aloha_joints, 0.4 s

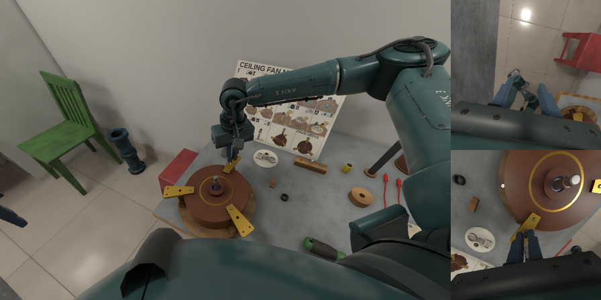R joints 100 40 -110 106 -85 75 -117, 440 -157 107, -1 1 -100, -1 100 1, 10. L joints 132 80 -127 129 -82 89 -89, 331 328 182, 1 0 -100, 70 -71 1, 46. Torso joints 397. Base. Head -18 46. Camera 106 -25 506, 66 -22 -72, -32 -95 0
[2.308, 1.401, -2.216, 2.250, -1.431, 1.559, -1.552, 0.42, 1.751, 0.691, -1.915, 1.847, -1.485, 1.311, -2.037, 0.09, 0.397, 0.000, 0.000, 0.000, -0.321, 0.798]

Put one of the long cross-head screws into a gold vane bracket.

[2.308, 1.401, -2.216, 2.250, -1.431, 1.559, -1.552, 0.42, 1.733, 0.687, -1.922, 1.843, -1.503, 1.296, -2.033, 0.00, 0.397, 0.000, 0.000, 0.000, -0.321, 0.797]
